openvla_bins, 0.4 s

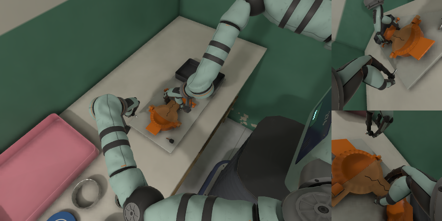R 34 -26 779, 3 54 84, -81 -48 34, 50, tips 13 7 105, 18 70 105, 3 69 106. L -133 8 728, -15 42 90, -59 69 -42, 5, tips 13 -26 104, 13 -49 106, 6 -38 52. Base. Camera 678, -3 -54 -84

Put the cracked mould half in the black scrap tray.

136 119 134 128 128 128 152 128 128 128 128 128 128 128 128 128 128 128 128 128 128 128 0 128 128 128 128 128 128 128 128 128 128 128 128
